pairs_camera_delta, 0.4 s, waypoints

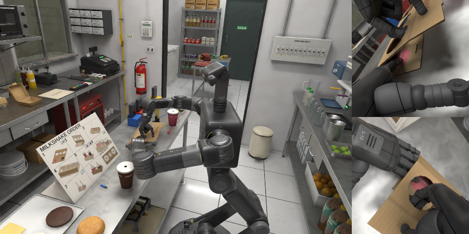R -164 129 1514, 50 80 33, -86 43 27, 22, tips 16 32 122, 24 72 125, 6 65 124, -10 40 61, -21 40 56. L -244 253 1464, -9 83 55, 30 55 -78, 96, tips 115 7 57, 32 -142 98, 7 -156 99, -14 -144 98, -40 -127 81. Base. Camera 1709, 4 -91 -42

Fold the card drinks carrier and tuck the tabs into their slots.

R: position x=-2 y=+0 z=+0 rotation rx=+0.6 ry=-2.2 rz=+5.9 grip=-22 thumb thumb_x=+3 thumb_y=+23 thumb_z=-9 index index_x=-2 index_y=-19 index_z=-5 middle middle_x=+0 middle_y=-11 middle_z=-5 ring ring_x=+0 ring_y=+1 ring_z=-3 little little_x=+0 little_y=+1 little_z=-3 | L: position x=+0 y=+9 z=+0 rotation rx=-3.1 ry=-0.1 rz=-1.1 thumb thumb_x=+0 thumb_y=+1 thumb_z=+0 index index_x=-12 index_y=+11 index_z=+11 middle middle_x=-10 middle_y=-5 middle_z=-9 ring ring_x=-9 ring_y=-4 ring_z=-6 little little_x=+1 little_y=+2 little_z=+3 | base forward=+0 left=+0 turn_left=+0.0
